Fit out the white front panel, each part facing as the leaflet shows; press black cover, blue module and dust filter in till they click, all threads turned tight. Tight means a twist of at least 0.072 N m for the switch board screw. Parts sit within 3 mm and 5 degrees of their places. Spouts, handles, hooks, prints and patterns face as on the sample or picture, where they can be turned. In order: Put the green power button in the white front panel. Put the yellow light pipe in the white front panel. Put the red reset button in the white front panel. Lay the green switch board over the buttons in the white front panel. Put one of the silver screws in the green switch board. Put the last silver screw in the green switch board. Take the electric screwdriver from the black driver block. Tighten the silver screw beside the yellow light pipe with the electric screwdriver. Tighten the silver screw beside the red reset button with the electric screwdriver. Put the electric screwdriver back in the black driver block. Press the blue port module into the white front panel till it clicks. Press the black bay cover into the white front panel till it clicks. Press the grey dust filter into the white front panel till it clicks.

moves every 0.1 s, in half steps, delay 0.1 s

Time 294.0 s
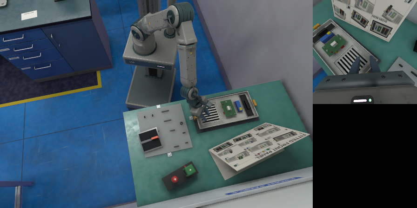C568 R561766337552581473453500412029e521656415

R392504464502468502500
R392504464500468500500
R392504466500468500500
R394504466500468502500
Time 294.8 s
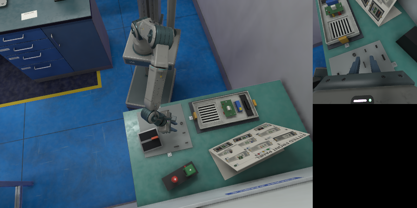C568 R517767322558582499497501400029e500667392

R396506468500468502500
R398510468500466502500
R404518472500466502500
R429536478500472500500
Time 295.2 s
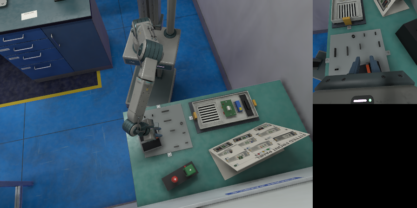C568 R496769316556582513521501402029e488679382

R455550487500478500500
R480552495
R494544498
R502528500500500500500
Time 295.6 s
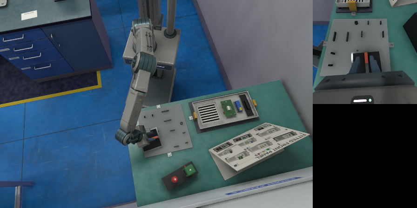C568 R490779314554582519531501405029e484689376

R502514500
hold
hold
R500500500
hold
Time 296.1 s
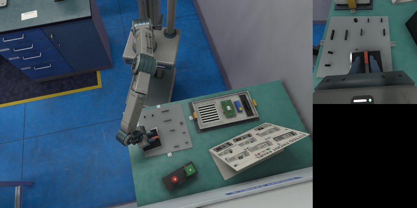C568 R490781314554582519531501405029e484690376

hold
R498500500
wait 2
R506506500
R510514497
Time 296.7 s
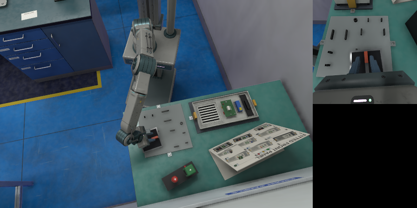C568 R490781314554582519531501405029e484690376

R508522498
R504524498
R502518500
R500512500
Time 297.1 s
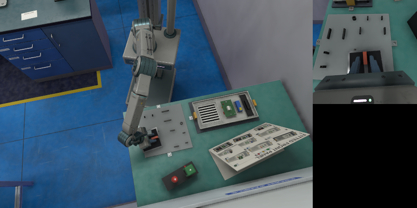C568 R491786314554582519531501405029e484693375

R500506500
hold
R500500500
R500500500500500500471
hold
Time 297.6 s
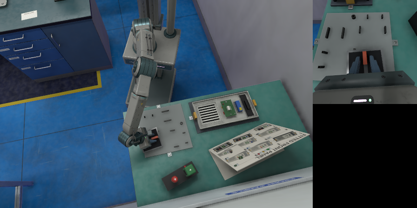C568 R491786314554582519531501405029e484694375

hold
hold
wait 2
R500482500
R500460500500502500500
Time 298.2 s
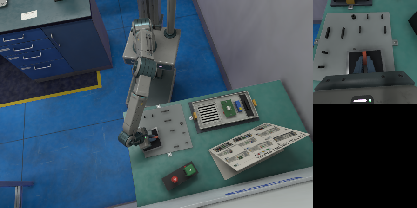C568 R491786314554582519531502405011e484693375

R506436502500516502500
R516428503500530500500
R535434510498538500500
R551450515500540500500
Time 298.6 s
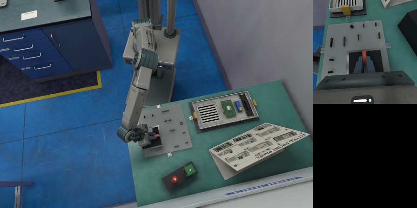C568 R495772314556582508513501401011e487680381

R571468522500540500500e555434551
R584482527500540500500
R592492533500540500500
R592494535500540500500
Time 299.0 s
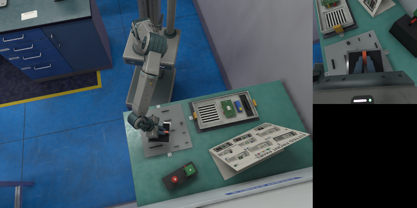C568 R511768320556582492484501401011e499667392

R592496533498538500500
R590496533498540500500
R590496533500540500500
R588496533500540500500e552472559
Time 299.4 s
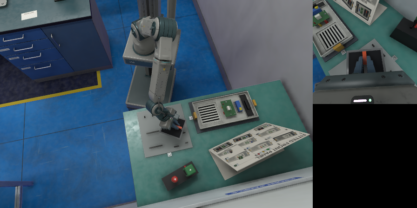C568 R530767327551582476457500410011e508658405

R586498531500540500500
R584502531500540500500
R580502529500540500500
R578502531500540500500
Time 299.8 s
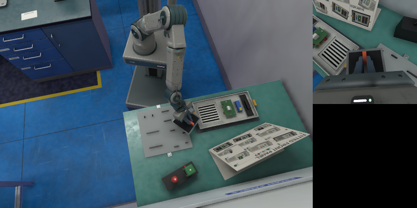C568 R547767333542583462433500426011e518654416

R580502533500540500500
R580504533500538500500
R572504528500536500500e542508538
R562506524500532500500e555518545
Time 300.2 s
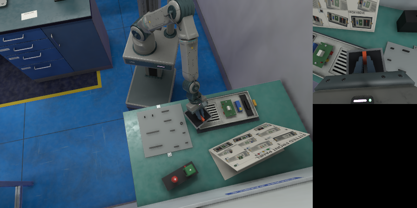C568 R562768340529583452415499447011e526654424

R555508523500532500500e586536569
R556514525500534500500e620566597
R551522523500536500500
R539536518500534500500
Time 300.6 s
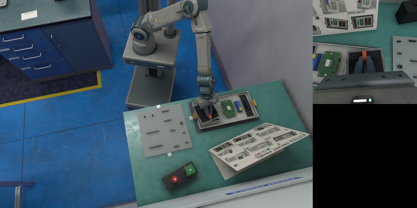C568 R574771344517583446405499468011e548666442

R523548511500526498500
R510550505500514498500
R500540500
R496526498500502500500
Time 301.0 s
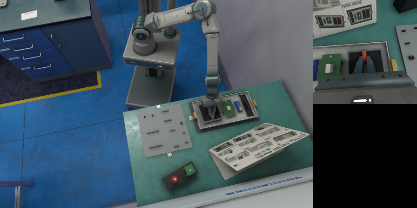C568 R577780345511582444402499480011e557678447

R498514500
hold
hold
hold
hold
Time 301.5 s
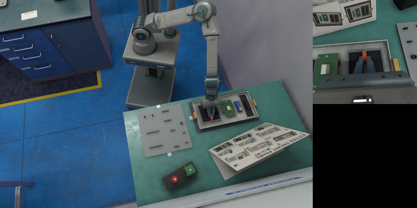C568 R577782345510582444402499480011e557679446

hold
R500500498500500498500
hold
R498502498
R498504500
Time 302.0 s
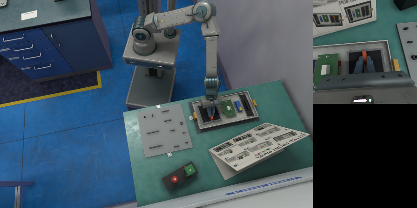C568 R577782345511582444402500480011e556678445

R500506500
R500506498
R500506500
R500506500
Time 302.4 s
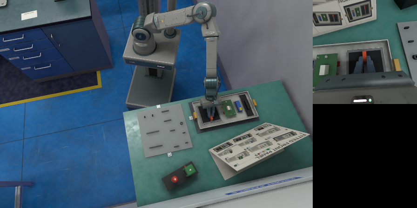C568 R576783345511582444402500480011e557679444

R500506500
R500506500
hold
hold
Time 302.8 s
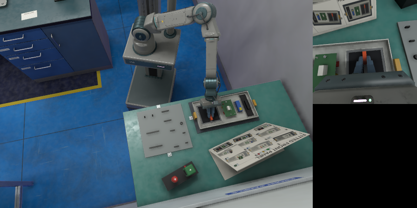C568 R576784345511582444402499480011e557679443

R500506500
R500510500498500500500
R498514500
R498520500
R498524500498500498500
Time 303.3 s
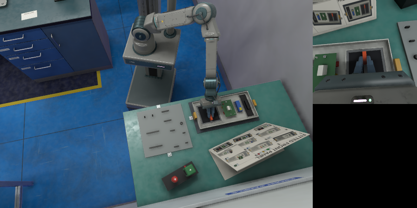C568 R576784345511582443402499480011e557679443

R500528500
R500532500
R500536500
R500536500500500502500
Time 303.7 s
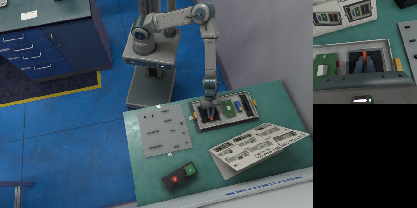C568 R577784345512581442402501480011e555677440

hold
hold
R500532500
R500524500
R498518500504500502500
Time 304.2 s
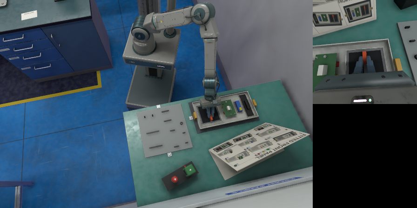C568 R577784345512580442402501480011e555677441

R498510500
R498502500
R498498500506500504500
R498496500
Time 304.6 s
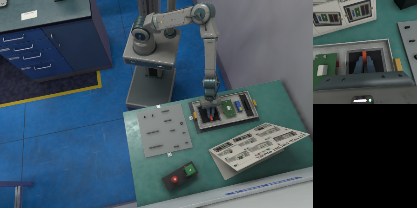C568 R577784345512581442402500480011e555677442

hold
R498496500504500500500
hold
hold
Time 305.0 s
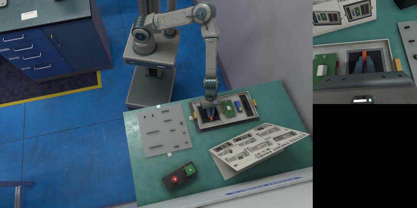C568 R577784345511581442402499481011e556678443

R500498500
R500500500504500500510
R500500500504500500507
R498502502
R498486502
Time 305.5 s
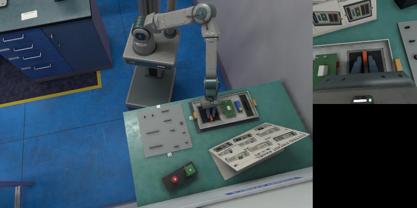C568 R577784345511582443402500480018e557679443

R498466502
R497438510502498500500
R493418520504496502500
R490414543504494502500
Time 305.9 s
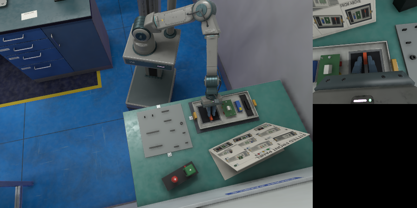C568 R576775346512582444402500480018e555674450

R489424557504494502500
R490454541e472456534
R495482514e476468499
Re479476479
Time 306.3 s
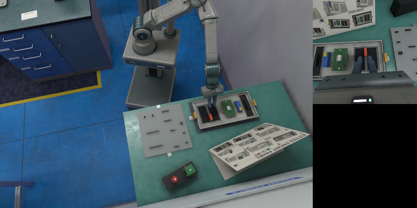C568 R575762355513584447403500476018e549665457

R500500500500500500540e479476479
R496480528502498500540e473468510
R490454561504496500540e465458550
R487438583504494502522e458454577
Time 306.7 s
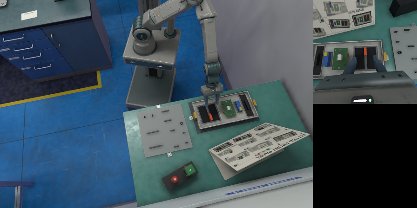C568 R574760358513584448403500476072e544658459

R485438583504494502500
R488454565
R491468545502498502500e466474536
R495484522
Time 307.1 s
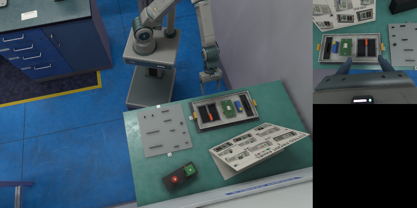C568 R571749373514585450404500472080e535650472

R496494506502500500500
hold
hold
hold
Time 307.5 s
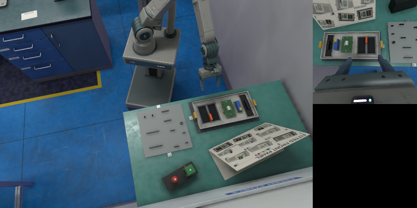C568 R571747375514586451404500472080e534649472

hold
hold
hold
hold
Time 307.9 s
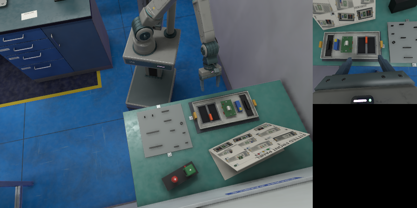C568 R571747375514586451404500472080e534649472

hold
hold
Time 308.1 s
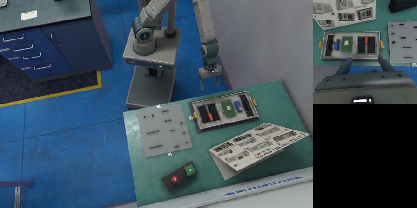C568 R571747375514586451404500472080e534649472

R500500500
done
